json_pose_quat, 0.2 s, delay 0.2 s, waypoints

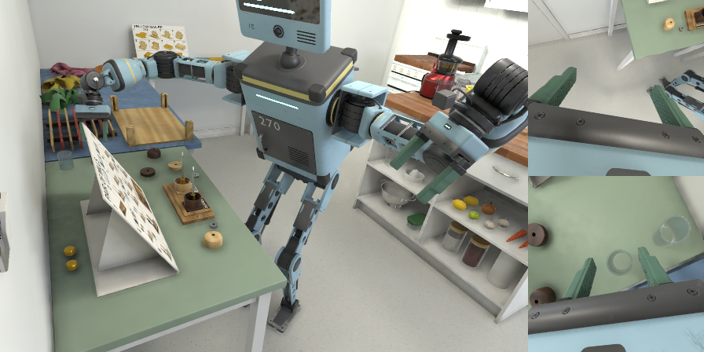R 513 -547 102, 30 38 -87, 77 -63 -1, 63. L 497 527 390, 33 -39 -86, -76 -65 0, 110. Base. Camera 1127 622 678, -73 -48 -49, -60 80 11
{"right": {"position": [0.513, -0.547, 0.102], "rotation": [0.112, -0.875, -0.413, -0.226], "gripper": 0.063}, "left": {"position": [0.497, 0.527, 0.390], "rotation": [0.112, 0.876, -0.405, 0.238], "gripper": 0.110}, "base": [0.000, 0.000, 0.000]}

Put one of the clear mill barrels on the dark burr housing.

{"right": {"position": [0.513, -0.546, 0.081], "rotation": [0.115, -0.874, -0.415, -0.226]}, "left": {"position": [0.496, 0.527, 0.390], "rotation": [0.112, 0.876, -0.405, 0.237]}, "base": [0.000, 0.000, 0.001]}
